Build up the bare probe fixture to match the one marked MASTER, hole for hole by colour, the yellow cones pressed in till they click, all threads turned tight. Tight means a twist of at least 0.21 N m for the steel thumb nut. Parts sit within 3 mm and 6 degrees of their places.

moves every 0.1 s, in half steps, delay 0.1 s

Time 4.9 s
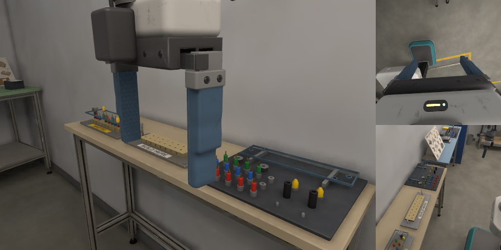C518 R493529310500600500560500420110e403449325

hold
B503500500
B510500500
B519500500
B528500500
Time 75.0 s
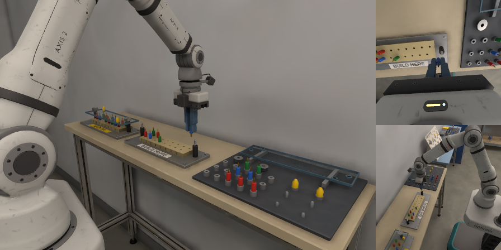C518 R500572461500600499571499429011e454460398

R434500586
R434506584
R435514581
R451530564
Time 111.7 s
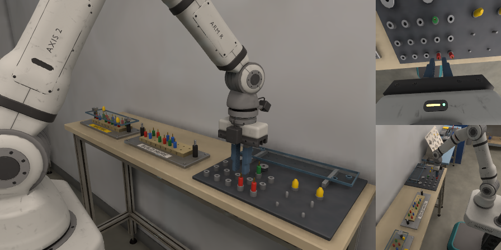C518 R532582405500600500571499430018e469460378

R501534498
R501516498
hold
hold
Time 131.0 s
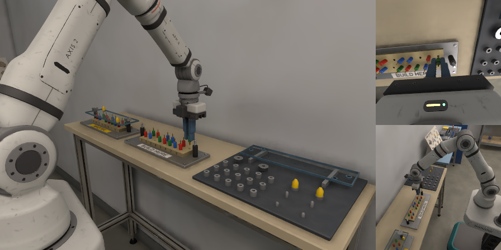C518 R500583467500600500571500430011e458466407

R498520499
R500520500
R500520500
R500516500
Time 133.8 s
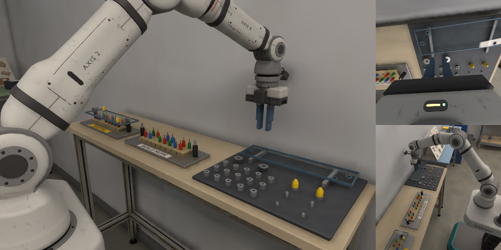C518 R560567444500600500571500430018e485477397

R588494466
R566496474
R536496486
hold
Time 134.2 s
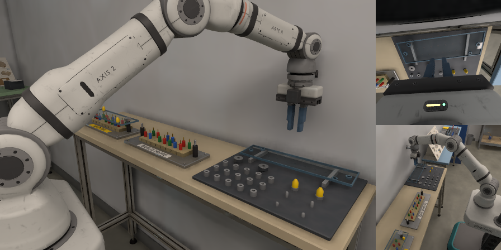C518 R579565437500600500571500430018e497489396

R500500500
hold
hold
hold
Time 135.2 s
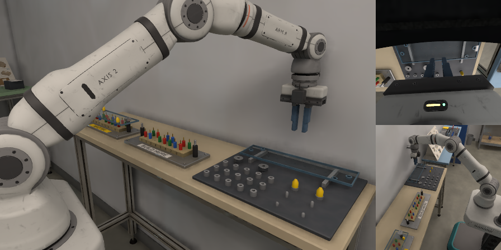C518 R580566437501600500577500436018e498490396

R498520499500444500540
R498522499498440499540
R498524499498440499540
R498524499500440500540
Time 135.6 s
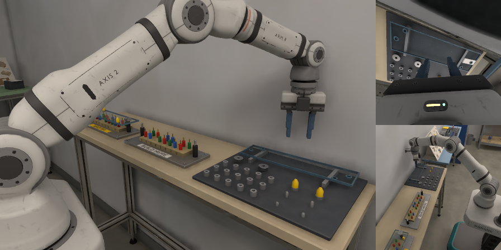C518 R580571436500600500597500474049e498490396

R498522499500440500540
R498522499499440502540
R498524499499440502533
R499524498500440500500
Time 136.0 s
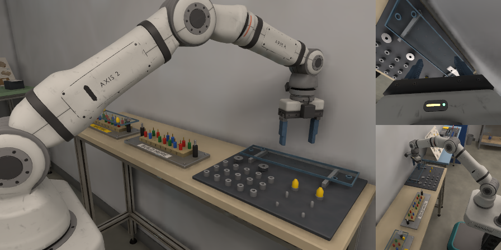C518 R579576436500600500598501519085e499492396

R497524497500440500500
R496522499500440500500
R498524501500442500500
R500530500500454500500
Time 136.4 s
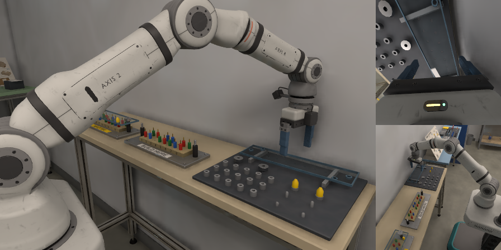C518 R579581436499600500580500560104e500493397

R498536499500472500500
R500526500500486500500
R500508500
hold
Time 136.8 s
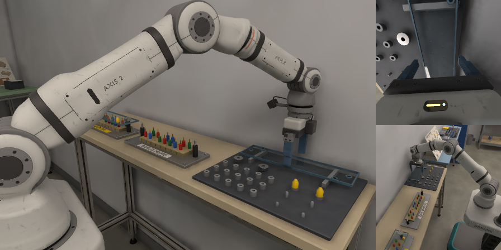C518 R579588436499600500567501574104e501495397

hold
hold
hold
R500510500501502498500
R500520500
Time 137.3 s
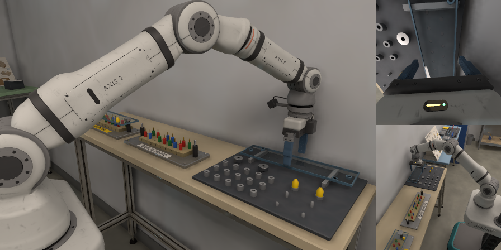C518 R579587436500600500567500574104e501495397

R498526499
R498522499
R500512500
R500504500
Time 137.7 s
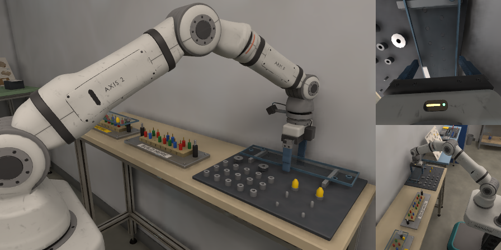C518 R579592436500600500568500574104e501497398

hold
hold
R500500500500500500460
R500500500500500500460
R500498500500500500460
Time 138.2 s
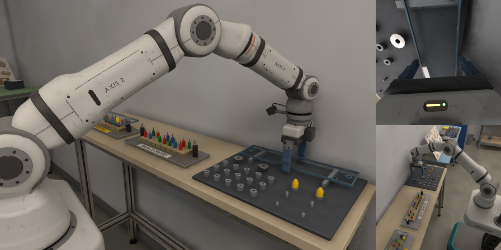C518 R579593436500600500568500574104e502497398

R500498500500500500460
R500500500500500500460
R500500500500500500490
R500496500500500500490
R498472499500500500490
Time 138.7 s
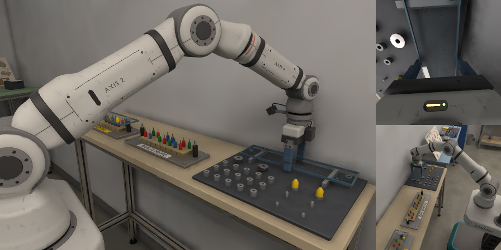C518 R579593436500600500568500574090e502497398

R496444499
R488418505
R471414512
R444438527
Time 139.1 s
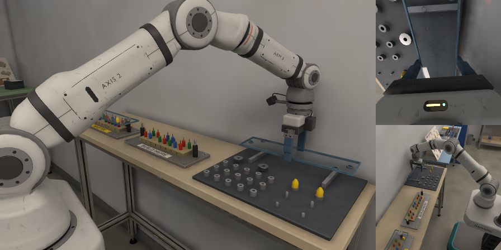C518 R578582437500600500568500574090e499492397

R417470537
R405490544500502500500
R404498546
R405500544
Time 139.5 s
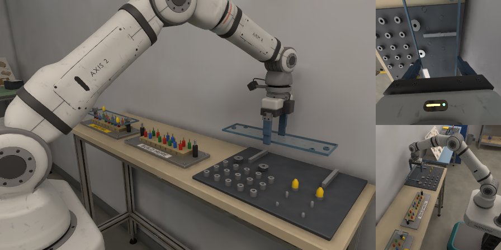C518 R562574444501600500568500573090e488481398

R405498544
R403498543
R403498543
R405500544500502500500
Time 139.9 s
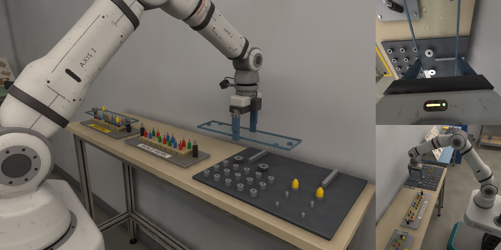C518 R544574453501600500569499573090e476473401

R405498544
R405498544
R405498544
R405500544
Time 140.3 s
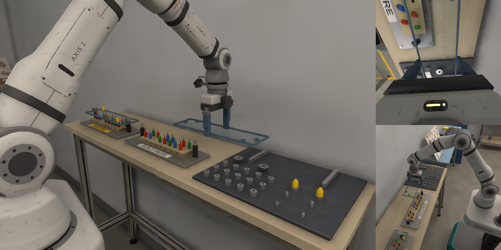C518 R521574463501600500569499572090e465468404

R405498544
R405498544499502502500
R405498544
R405500544
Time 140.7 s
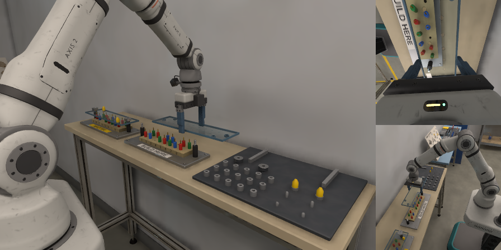C518 R500574473501600499570500572090e456466407

R408502541
R430512531
R456522520
R481518509
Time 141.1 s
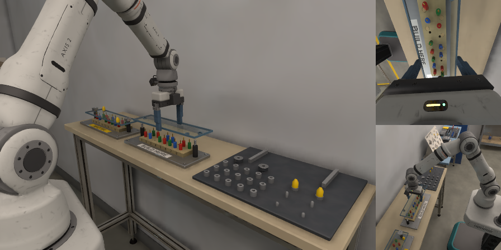C518 R481576482501600499570500571090e448465411

hold
R500498500
hold
hold
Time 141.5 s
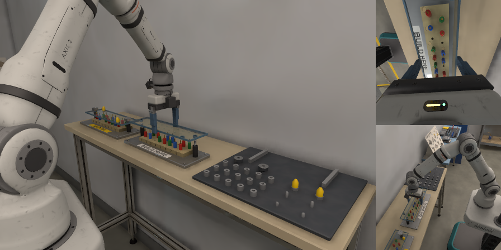C518 R479578483501600499570500571090e448466413

hold
hold
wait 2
R501498498502502501500
R501500498
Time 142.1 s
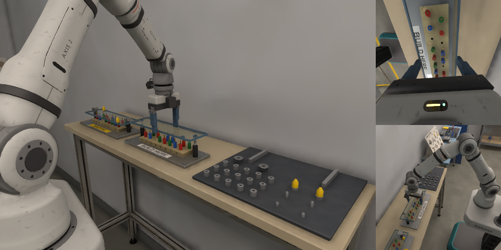C518 R479578483500600499570500571090e448466413

R500504500
R499508502
R500512500
R501514498
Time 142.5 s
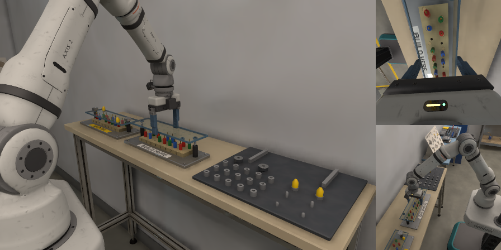C518 R479580483500600500571500571090e448466413

R500516500
R500516500
R498514499
R501512498
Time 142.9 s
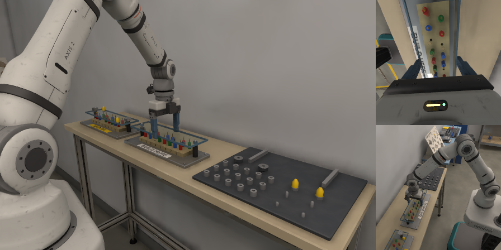C518 R479584483500600500571500571090e449468415

hold
R503502497
R498500499
R495500503
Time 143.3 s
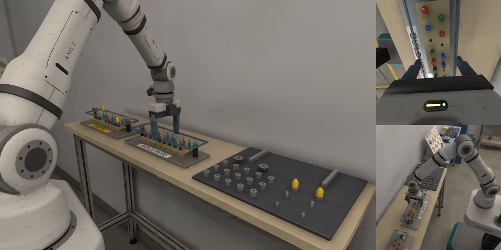C518 R479585483500600500571500571090e449468415

R499500504
R505500504
R501500498
R498500493
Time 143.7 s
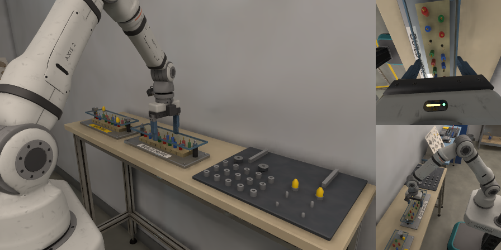C518 R479585483500600500571500571090e449469416

R501500496
R506500502
R499502502
R492502498
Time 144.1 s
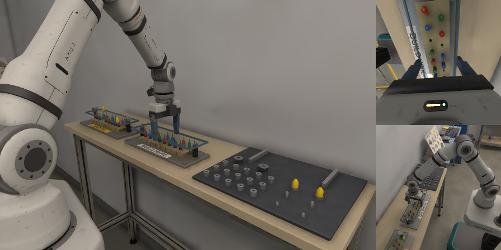C518 R479585483500600500571500571090e449469416

R494502498
R500502500
R502502499
hold
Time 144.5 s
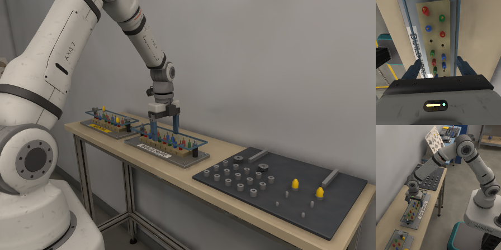C518 R479585483500600500571500571090e449468416

hold
R500502500
R500502500500500500514
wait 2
R500502500
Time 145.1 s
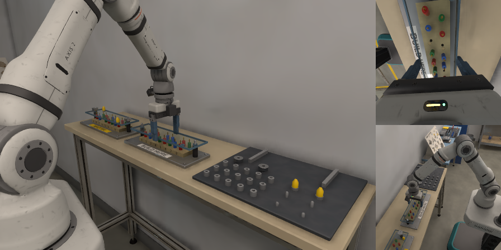C518 R479585483500600500571500571094e449469416

hold
hold
R500496500
R500472500
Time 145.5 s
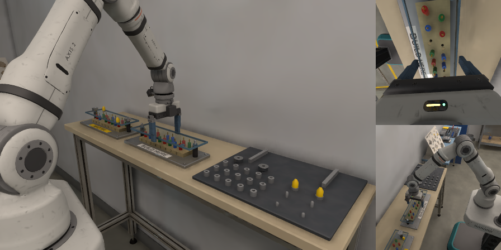C518 R479586483500600500571500571104e449469416

R502444499
R514424490500496500500
R532422478500492500500
R559450464500484500500
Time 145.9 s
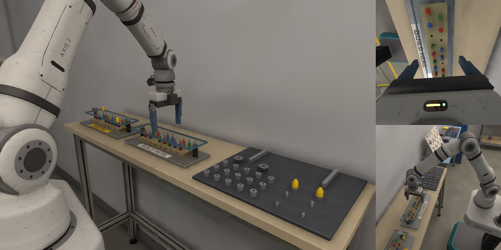C518 R481573482500600500569500572104e448465411

R582482450500476500500
R592498445500474500500
R592500445498474499500
R590500444498474499500
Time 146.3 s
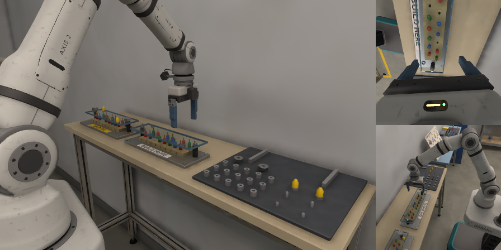C518 R499569471500600501556499583104e453462404

R590500444500474500500
R592500445500474500500
R592500445499474498500
R592500445499474498500
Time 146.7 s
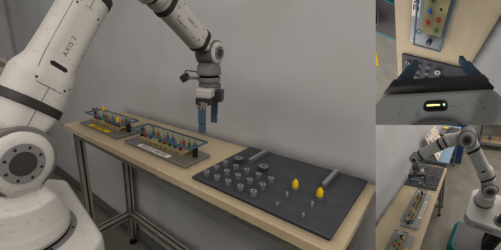C518 R518569459499600500538500592104e462464400

R588504445500474500500
R577528453500478500500
R562552462499484498500
R534564479499490498500
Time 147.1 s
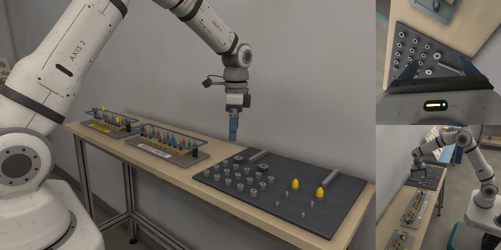C518 R536573448499600500522500598104e471467397

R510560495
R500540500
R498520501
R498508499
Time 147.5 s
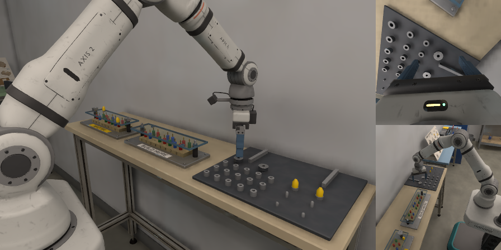C518 R539584446500600500519500598104e477472399

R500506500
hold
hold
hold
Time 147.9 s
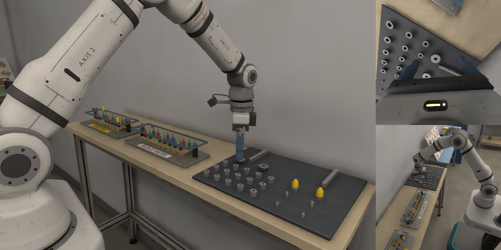C518 R539585446500600500519500598104e478473400

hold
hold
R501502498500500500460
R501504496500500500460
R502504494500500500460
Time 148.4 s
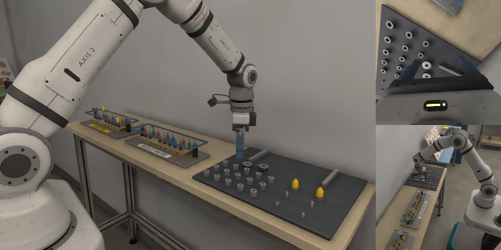C518 R539585446500600500519500598098e478473400

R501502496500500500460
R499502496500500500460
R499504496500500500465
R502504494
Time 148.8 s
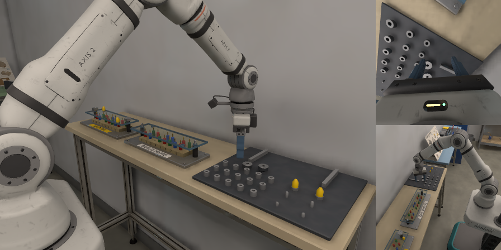C518 R540586445500600500519500598067e478473399

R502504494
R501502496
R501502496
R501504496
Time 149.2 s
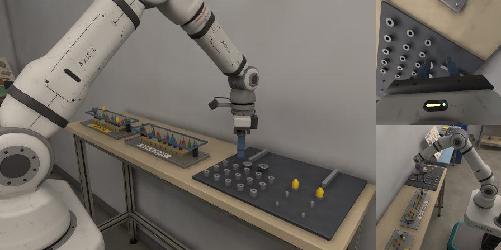C518 R540587444500600500519500598041e478473399

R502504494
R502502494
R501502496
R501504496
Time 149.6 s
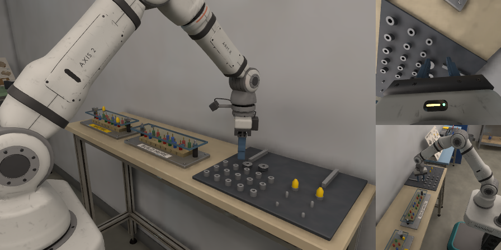C518 R540588443500600500519500598041e479473399

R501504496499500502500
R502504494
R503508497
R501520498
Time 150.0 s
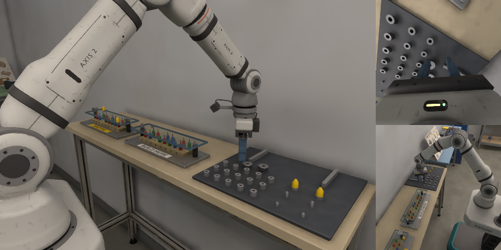C518 R541589442499600500519500598041e480474399

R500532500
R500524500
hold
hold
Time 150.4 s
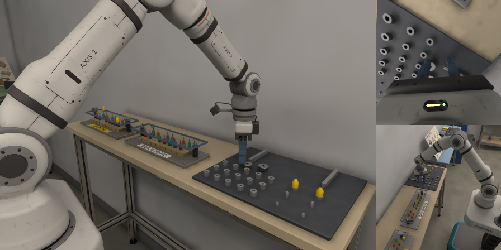C518 R541591442500600499519501598041e481475400

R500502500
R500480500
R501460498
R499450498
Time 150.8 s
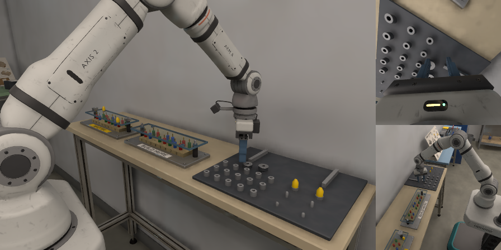C518 R541588442499600499519501598041e480474399

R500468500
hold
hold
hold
